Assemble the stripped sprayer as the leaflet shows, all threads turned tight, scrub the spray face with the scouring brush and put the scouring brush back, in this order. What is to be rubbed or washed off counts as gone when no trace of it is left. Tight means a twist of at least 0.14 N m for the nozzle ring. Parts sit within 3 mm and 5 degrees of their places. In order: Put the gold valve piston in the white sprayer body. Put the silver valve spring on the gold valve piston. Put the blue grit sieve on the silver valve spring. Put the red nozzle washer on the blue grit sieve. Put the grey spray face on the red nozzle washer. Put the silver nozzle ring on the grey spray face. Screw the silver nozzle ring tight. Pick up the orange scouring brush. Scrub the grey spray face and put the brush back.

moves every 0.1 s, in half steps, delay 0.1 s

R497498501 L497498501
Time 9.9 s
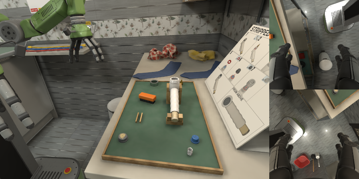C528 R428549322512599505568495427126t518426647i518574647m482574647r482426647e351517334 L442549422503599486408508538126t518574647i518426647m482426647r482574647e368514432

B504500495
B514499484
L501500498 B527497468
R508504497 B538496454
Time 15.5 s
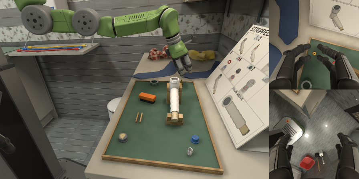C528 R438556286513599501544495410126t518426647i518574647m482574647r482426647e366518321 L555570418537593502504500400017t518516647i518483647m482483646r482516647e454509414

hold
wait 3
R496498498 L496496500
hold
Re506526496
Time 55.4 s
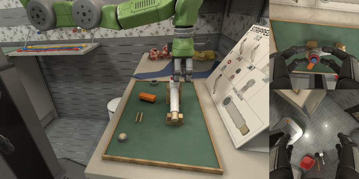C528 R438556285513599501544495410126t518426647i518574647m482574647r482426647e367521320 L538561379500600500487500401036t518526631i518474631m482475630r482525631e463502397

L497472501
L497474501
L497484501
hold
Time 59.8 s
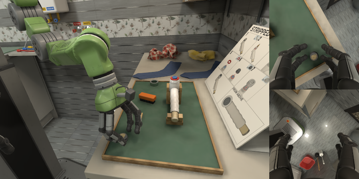C528 R438556285513599501544495410126t518426647i518574647m482574647r482426647e367521320 L488580333524594478432500427038t518527647i518473647m482473647r482527647e417527400

hold
hold
Lt500497500i500503500m500503500r500497500
Lt500495500i500505500m500505500r500495500
Li500505500m500505500
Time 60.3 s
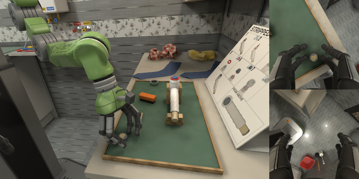C528 R438556285513599501544496410126t518426647i518574647m482574647r482426647e367521320 L488582333524594477432500427037t518526646i518474647m482474647r482527647e417527400

Lt500495500i500505500m500505500r500494500
Lt500495500i500505500m500505500r500494500
Li500504500r500494500
Li500503499m500504499r500495499
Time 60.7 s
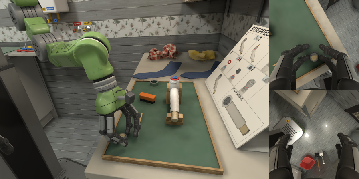C528 R438556285513599501544496410126t518426647i518574647m482574647r482426647e367521320 L488582333524594477432500427025t518520646i518480647m482480647r482523647e417527400

Lt500496498i500508497m500508497r500490497
Lt500496498m500509497
Lt500495498i500507498m500509497r500489496
Lr500490497
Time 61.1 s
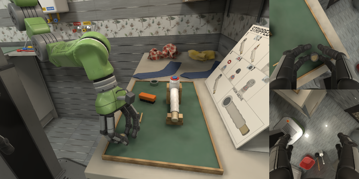C528 R438556285513599501544496410126t518426647i518574647m482574647r482426647e367521320 L488582333524594477432500427013t518515645i518487644m482482646r482521647e417527400

L499500502
hold
L501496503t500505502i500492503m500500501r500496500
L506480510i500492503
L518460518500498500500t500504502r500495500
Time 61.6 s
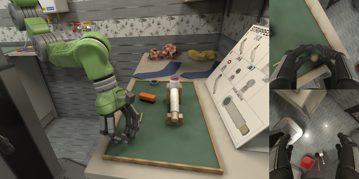C528 R438556285513599501544495410126t518426647i518574647m482574647r482426647e367521320 L488582333524594477432500427009t518513645i518489644m482482646r482521647e417527400

L538446536500490500500m500503500
L554442553500480500500m500504499r500495499
L565442563500476500500r500495499
L568444565500474500500m500505498
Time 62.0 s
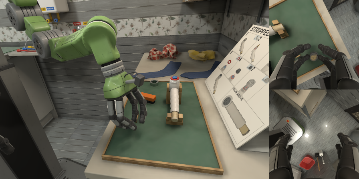C528 R438556285513599501544496410126t518426647i518574647m482574647r482426647e367521320 L496572340526594479437500422019t518518647i518483646m482480648r482519647e419524400

L569448568501474498500r500494498
L571450568501474498500m500506498
L571450568503476499500m500506498
L571450568502476501500m500507498r500494498
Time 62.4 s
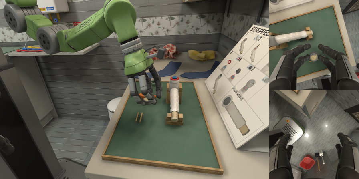C528 R438556285513599501544496410126t518426647i518574647m482574647r482426647e367521320 L511561354529594484453500412019t518517647i518483646m482480647r482519647e426521400

L573454569500474500500m500507497
L573460569501474498500m500508497r500493498
L568468567501480498500
L559478560500486500500r500493497
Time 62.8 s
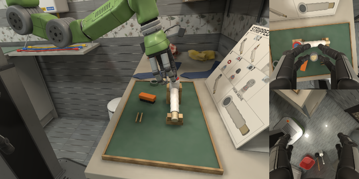C528 R438556285513599501544495410126t518426647i518574647m482574647r482426647e367521320 L527552369531594490470500405019t518517647i518483646m482480647r482519647e437515400

L544496546501492498500m500508497r500492497
L528510529m500509497
L512512512
L501504503500500500500
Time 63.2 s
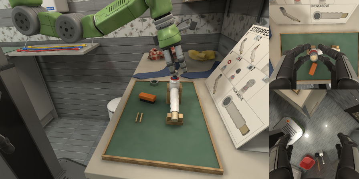C528 R438556286513599501544495410126t518426647i518574647m482574647r482426647e367521320 L537551379532594492476500403019t518517647i518483647m482481647r482519647e444513402

Lm500510497r500491497
hold
hold
L496500498r500490497
L497504496m500511497
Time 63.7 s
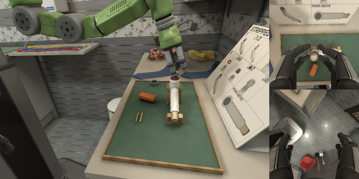C528 R438556285513599501544495410126t518426647i518574647m482574647r482426647e367521320 L537552379532594492476500403019t518517647i518483647m482481647r482519647e445513402

L497506496
L496506498
L497504501m500512497r500489497
L497506501
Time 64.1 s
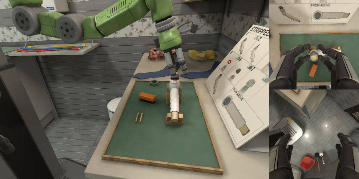C528 R438556285513599501544495410126t518426647i518574647m482574647r482426647e367521320 L537553379532594492476500403019t518517647i518483647m482481647r482519647e444513402

L497506501
L497506501t500503500i500497500m500509497r500491496
Lt500509500i500491500m500502497r500497497
Lt500508500i500492500m500501497r500499497
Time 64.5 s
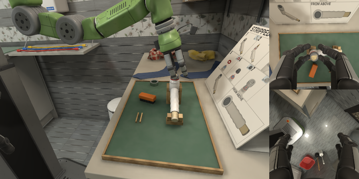C528 R438556285513599501544495410126t518426647i518574647m482574647r482426647e367521320 L537554379532594492476500403020t518518647i518482647m482481647r482519647e444514402

Lm500500497r500500497
Lm500499498r500500498
Lm500498500r500501500
Lm500497501r500502501
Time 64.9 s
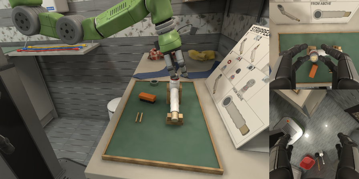C528 R438556285513599501544495410126t518426647i518574647m482574647r482426647e367521320 L537554379532594492476500403036t518526647i518474647m482480644r482521644e444514402

Lm500497501r500503501
Lm500496502r500504502
hold
hold
L496478507500498500500t500503500i500497500m500496500r500504500
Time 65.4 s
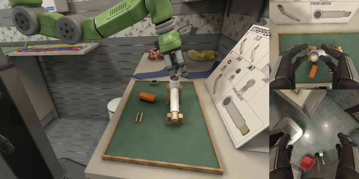C528 R438556285513599501544495410126t518426647i518574647m482574647r482426647e367521320 L537554379532594492476500403036t518526647i518474647m482475646r482525646e444514402

L491460518496490503500r500504500
L481468548490462511500
L468492578484432519500
L464512591481414524500
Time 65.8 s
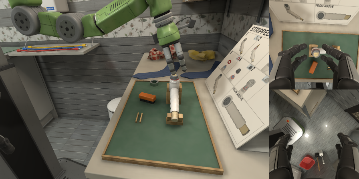C528 R438556285513599501544496410126t518426647i518574647m482574647r482426647e367521320 L535549383530595493488496401041t518529647i518472647m482472646r482528646e444512404

L465526594483410525500
L466536592488408525500
L466544588490408524500
L466552583494408522500
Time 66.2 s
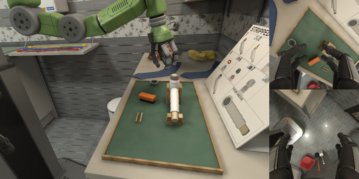C528 R438556286513599501544495410126t518426647i518574647m482574647r482426647e367521320 L528554403517598496551488415042t518529647i518471647m482471646r482529646e443514410

L468558578498410521500
L474564565500422518500
L480566550502438514500
L487560531503464508500
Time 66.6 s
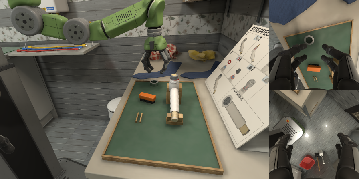C528 R438556286513599501544495410126t518426647i518574647m482574647r482426647e367521320 L521566419503600499592497462042t518529647i518471647m482471646r482529646e444518415

L493546514
L496524503
L498506499501500498500
hold
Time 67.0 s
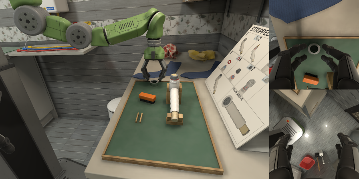C528 R438556286513599501544495410126t518426647i518574647m482574647r482426647e367521320 L520577424499600500597501477042t518529647i518471647m482471646r482529646e443521416

hold
hold
L498510499
L496520498
